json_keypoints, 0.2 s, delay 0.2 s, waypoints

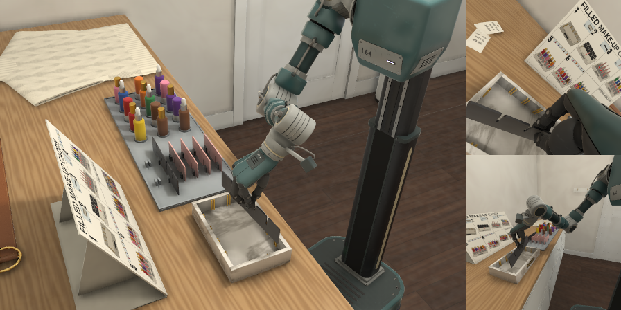R 542 19 121, -3 -10 -99, 97 -26 0, 0, tips 14 38 124, 24 50 126, 6 54 125, -10 43 56, -22 42 51. Base. Camera 1141 661 913, -52 -61 -60, -77 64 2
{"arm": {"points": [545.7, 31.5, 239.9, 532.5, 21.9, 120.6, 551.8, 16.7, 120.5], "thumb": [14.4, 38.0, 124.0], "index": [23.9, 50.1, 125.6], "middle": [6.4, 54.1, 124.8], "ring": [-10.1, 43.3, 55.7], "little": [-21.9, 41.8, 50.9]}, "base": [0.0, 0.0, 0.000]}

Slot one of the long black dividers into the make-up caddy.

{"arm": {"points": [540.4, 33.4, 227.2, 530.2, 23.4, 107.6, 549.4, 15.1, 108.4], "thumb": [16.3, 46.8, 121.3], "index": [24.1, 50.7, 125.4], "middle": [6.0, 50.5, 123.4], "ring": [-10.4, 42.7, 55.9], "little": [-21.2, 40.8, 52.1]}, "base": [-0.5, -0.8, 0.000]}
